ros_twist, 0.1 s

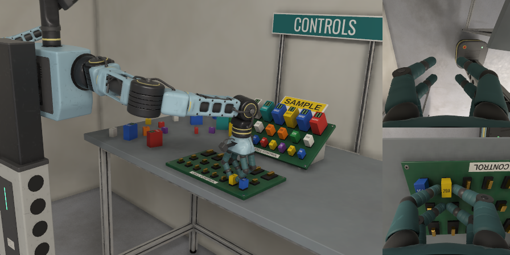R 274 -638 40, 2 3 -100, 13 99 3, 14, tips 18 -15 129, 19 15 130, -19 7 128, -19 -8 128. L 298 376 222, 0 0 -100, 0 -100 0, 34, tips 19 25 131, 19 -25 131, -19 -25 131, -19 25 131. Base. Camera -735 -1256 541, 75 60 -28, 63 -77 2

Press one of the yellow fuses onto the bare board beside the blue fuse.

right_twist: {linear: {x: 0.009, y: 0.019, z: 0.098}, angular: {x: 0.00, y: 0.00, z: 0.00}}
right_gripper: {position: 0.013}
right_thumb: {thumb_x: 0.000, thumb_y: 0.000, thumb_z: 0.000}
right_index: {index_x: 0.000, index_y: 0.000, index_z: 0.000}
right_middle: {middle_x: 0.000, middle_y: 0.000, middle_z: 0.000}
right_ring: {ring_x: 0.000, ring_y: 0.000, ring_z: 0.000}
left_twist: {linear: {x: 0.001, y: -0.003, z: 0.001}, angular: {x: 0.00, y: 0.00, z: 0.00}}
left_gripper: {position: 0.035}
left_thumb: {thumb_x: 0.000, thumb_y: 0.000, thumb_z: 0.000}
left_index: {index_x: 0.000, index_y: 0.000, index_z: 0.000}
left_middle: {middle_x: 0.000, middle_y: 0.000, middle_z: 0.000}
left_ring: {ring_x: 0.000, ring_y: 0.000, ring_z: 0.000}
cmd_vel: {linear: {x: 0.000, y: 0.000}, angular: {z: 0.00}}
